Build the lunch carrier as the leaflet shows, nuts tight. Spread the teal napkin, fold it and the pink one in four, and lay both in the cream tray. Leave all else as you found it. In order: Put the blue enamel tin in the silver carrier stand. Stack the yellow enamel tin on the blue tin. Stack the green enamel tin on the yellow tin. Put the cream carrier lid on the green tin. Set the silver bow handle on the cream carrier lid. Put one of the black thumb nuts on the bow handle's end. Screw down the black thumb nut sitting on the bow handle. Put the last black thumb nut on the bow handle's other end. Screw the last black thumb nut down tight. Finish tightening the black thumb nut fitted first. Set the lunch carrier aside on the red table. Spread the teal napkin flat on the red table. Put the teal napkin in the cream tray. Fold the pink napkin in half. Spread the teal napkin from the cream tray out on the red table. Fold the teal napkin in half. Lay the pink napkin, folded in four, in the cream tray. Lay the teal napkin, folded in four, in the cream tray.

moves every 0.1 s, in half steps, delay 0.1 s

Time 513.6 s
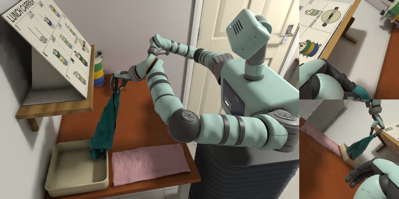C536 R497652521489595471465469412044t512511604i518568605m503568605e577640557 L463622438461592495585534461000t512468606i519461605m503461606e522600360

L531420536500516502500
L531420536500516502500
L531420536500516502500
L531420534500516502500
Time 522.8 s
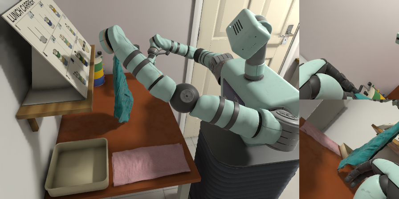C536 R497652521489595471465469412044t512511604i518568605m503568605e577640557 L461587460488585552519553417000t509467605i516460605m503460606e524595384

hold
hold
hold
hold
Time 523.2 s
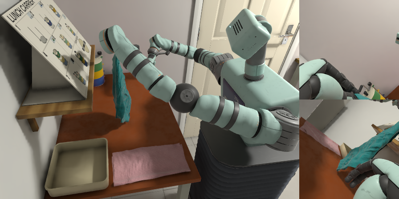C536 R497652521489595471465469412044t512511604i518568605m503568605e577640557 L461587460488585552519553417000t509467605i516460605m503460606e524595384

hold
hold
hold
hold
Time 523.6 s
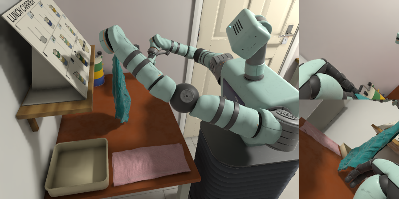C536 R497652521489595471465469412044t512511604i518568605m503568605e577640557 L461587460488585552519553417000t509467605i516460605m503460606e524595384

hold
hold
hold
L518510500498500500500
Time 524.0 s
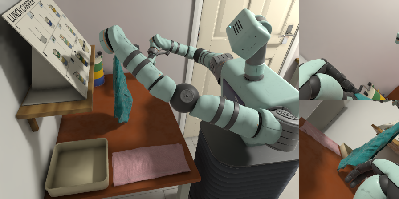C536 R497652521489595471465469412044t512511604i518568605m503568605e577640557 L461587460488585552519553417000t509467605i516460605m503460606e524595384

L531526502494500499500
L538538501490500499500
L545544504488502498500
L549546506488502498500e494534470
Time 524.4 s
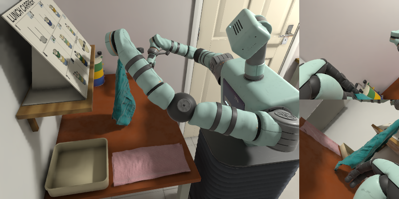C536 R497652521489595471465469412044t512511604i518568605m503568605e577640557 L466592460489587548520549415000t509467605i516460605m503460606e522602379

L551548506488500498500e494528470
L553548503487498496500
L555548503487498496500
L555550505487498496500
